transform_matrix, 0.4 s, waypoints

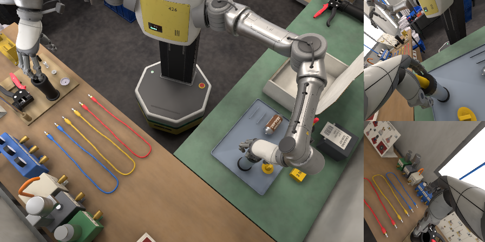R 542 -280 358, 0 0 -100, 100 0 0, 104, tips 9 -10 133, 25 112 135, 7 113 135, -11 113 131. L 572 511 162, -1 1 -100, 27 96 1, 71, tips 11 -7 134, 26 -93 135, 6 -95 136, -11 -44 70. Base. Camera 914 295 1057, -40 -9 -91, -29 96 3
right matrix: 0.000 1.000 -0.002 0.542 1.000 0.000 0.000 -0.280 0.000 -0.002 -1.000 0.358; gripper: 0.104; thumb: 0.009 -0.010 0.133; index: 0.025 0.112 0.135; middle: 0.007 0.113 0.135; ring: -0.011 0.113 0.131
left matrix: -0.964 0.267 -0.014 0.572 0.267 0.964 0.012 0.511 0.016 0.008 -1.000 0.162; gripper: 0.071; thumb: 0.011 -0.007 0.134; index: 0.026 -0.093 0.135; middle: 0.006 -0.095 0.136; ring: -0.011 -0.044 0.070
base: 0.000 0.000 0.000

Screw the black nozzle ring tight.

right matrix: 0.000 1.000 -0.001 0.542 1.000 0.000 0.000 -0.280 0.000 -0.001 -1.000 0.358
left matrix: -0.836 -0.549 -0.006 0.571 -0.549 0.836 -0.002 0.512 0.006 0.002 -1.000 0.163; gripper: 0.069; thumb: 0.011 -0.009 0.134; middle: 0.006 -0.094 0.136; ring: -0.011 -0.044 0.071
